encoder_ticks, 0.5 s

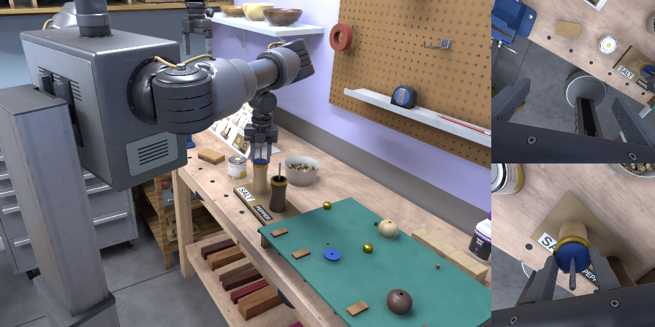R joints 92 -4 -116 70 -66 11 -49, 560 -19 152, 0 0 -100, 58 -82 0, 43. L joints 136 26 -130 88 -75 41 144, 556 290 467, 0 0 -100, 0 -100 0, 110. Torso joints 918. Base. Camera -319 -783 725, 65 61 -45, 69 -72 1
3100,2006,723,2850,1302,2173,1486,43,3592,2339,565,3054,1197,2511,3681,110,918,0,0,2048

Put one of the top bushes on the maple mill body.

3104,2007,725,2852,1299,2174,1488,33,3592,2340,565,3055,1197,2510,3682,110,918,0,0,2048
